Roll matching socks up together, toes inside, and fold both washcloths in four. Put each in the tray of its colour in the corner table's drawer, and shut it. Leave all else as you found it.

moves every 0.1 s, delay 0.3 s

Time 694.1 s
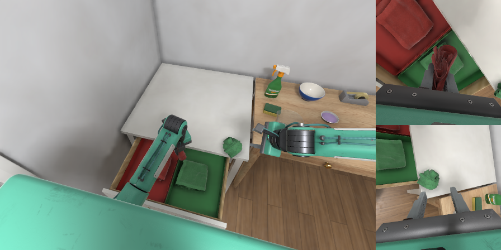C552 R564644348477578558523446581050e643553273 L488687357503600504591496541019e442651276 E514552

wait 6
L496500496500502500500
L492502493500504500500
L487504490500507500500
L484506488500509500500
L480508485500511500500
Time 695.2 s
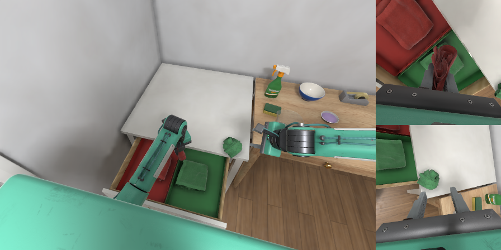C552 R564644348477578558523446581050e643553273 L488687356503600504591496540019e441651275 E514552

L477509482500513501497
L475509480499514501496
L475509480499514501500
L475509481500514501500
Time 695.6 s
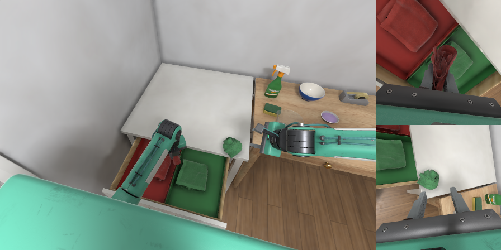C552 R564644348477578558523446581050e643553273 L481690352503600503596496528019e434652271 E514552

L475510480500515501500
L475510480499515501500
L477509482499513500500
L486505488499508500500
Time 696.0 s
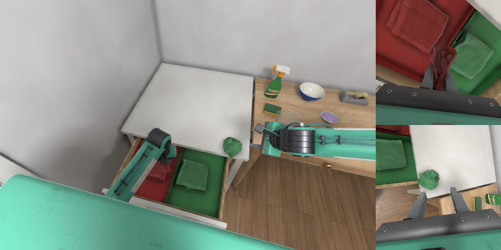C552 R564644348477578558523446581050e644553273 L471694344502600502600498508017e421652265 E514552

hold
L499499499
hold
hold
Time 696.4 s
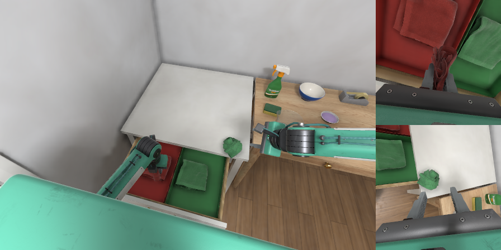C552 R564644348477578558523446581050e644553273 L462697337502600501599499490017e410650260 E514552

hold
L500499500e512504495
Le526507487
Le533508484
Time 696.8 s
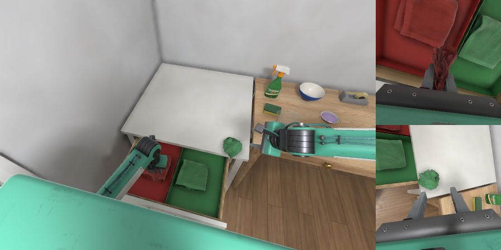C552 R564644348477578558523446581050e643553273 L462697337501600500599499490017e410650260 E514552

L500499499501500500500e534507485
Le535506486
Le527504491
hold
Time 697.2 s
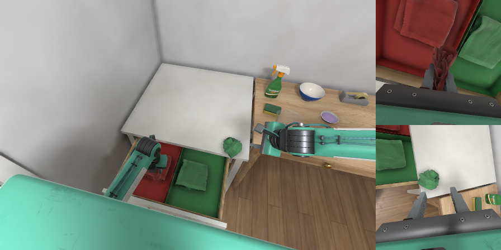C552 R564644348477578558523446581050e643553273 L462697337502600500599498490017e418652255 E514552

hold
hold
hold
L497501498500502500500
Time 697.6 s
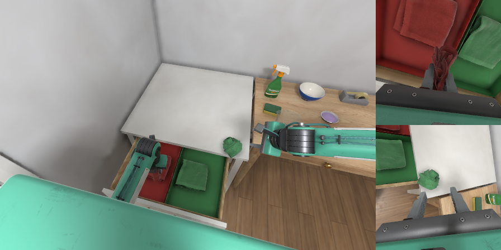C552 R564644348477578558523446581050e643552274 L462697337501600501599499490017e428654251 E514552

L493503495500503500500
L489506492500505501500
L485508490500506501500
L481510488500508501500
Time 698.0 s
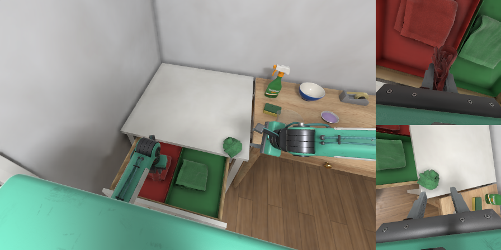C552 R564644348477578558523446581050e643552273 L461697337501600501599499488017e428653250 E514552

L479513486500509500500
L481517487499507500500
L485521490499505500500
L490525494500503501500
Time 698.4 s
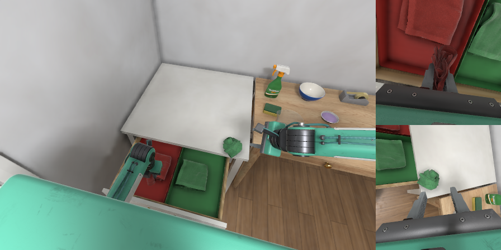C552 R564644348477578558523446581050e643552273 L455701333500600501598500479017e422652247 E514552

L495528497
L499528499
L500528499
L500524499
